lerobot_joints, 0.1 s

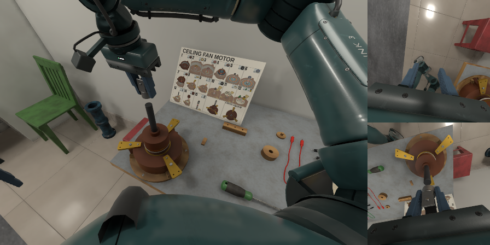R joints 114 15 -92 92 -76 100 -59, 439 -30 307, 15 -15 -98, 71 71 0, 29. L joints 112 82 -106 129 -84 92 -88, 330 330 182, 0 0 -100, 71 -70 0, 46. Torso joints 402. Base. Head -18 46. Camera 105 -25 511, 66 -22 -72, -32 -95 0
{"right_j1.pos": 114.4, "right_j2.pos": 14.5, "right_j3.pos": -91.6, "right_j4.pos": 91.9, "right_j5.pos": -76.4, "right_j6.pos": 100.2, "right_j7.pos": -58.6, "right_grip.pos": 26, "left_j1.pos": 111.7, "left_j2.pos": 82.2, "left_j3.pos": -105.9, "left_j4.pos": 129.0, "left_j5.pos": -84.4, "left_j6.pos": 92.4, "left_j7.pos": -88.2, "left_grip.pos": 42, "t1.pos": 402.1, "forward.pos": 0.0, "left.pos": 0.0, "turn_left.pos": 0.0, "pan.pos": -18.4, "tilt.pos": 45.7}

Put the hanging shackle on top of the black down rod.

{"right_j1.pos": 113.4, "right_j2.pos": 14.4, "right_j3.pos": -92.1, "right_j4.pos": 93.7, "right_j5.pos": -77.1, "right_j6.pos": 99.2, "right_j7.pos": -56.4, "right_grip.pos": 0, "left_j1.pos": 111.7, "left_j2.pos": 82.2, "left_j3.pos": -105.9, "left_j4.pos": 129.0, "left_j5.pos": -84.4, "left_j6.pos": 92.4, "left_j7.pos": -88.2, "left_grip.pos": 42, "t1.pos": 402.3, "forward.pos": 0.0, "left.pos": 0.0, "turn_left.pos": 0.0, "pan.pos": -18.4, "tilt.pos": 45.7}
